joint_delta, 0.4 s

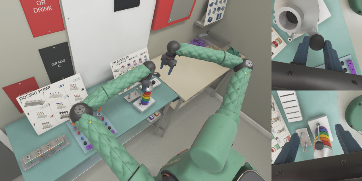R joints 137 66 -122 115 -70 93 133, 646 -408 327, 0 0 -100, -100 -2 0, 70. L joints 97 10 -83 100 98 -97 -39, 645 -197 247, 0 0 -100, -76 65 0, 28. Torso joints 630. Base. Camera 130 460 1152, 44 -49 -75, -64 -76 12

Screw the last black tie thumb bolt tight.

R500500500500500501500500 L483499519501487483048491
